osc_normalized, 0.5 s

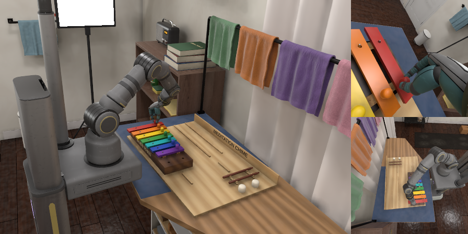R 418 283 91, 2 -9 -100, -35 93 -9, 4, tips 13 27 104, 13 50 105, 6 38 53. Base. Camera -250 -1035 838, 46 77 -44, 87 -49 4

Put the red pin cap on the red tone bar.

[0.003, -0.003, -0.009, 0.000, 0.000, 0.000, 1.00, 0.000, 0.000, 0.000, 0.000, 0.000, 0.000, 0.000, 0.000, 0.000, 0.000, 0.000, 0.000]
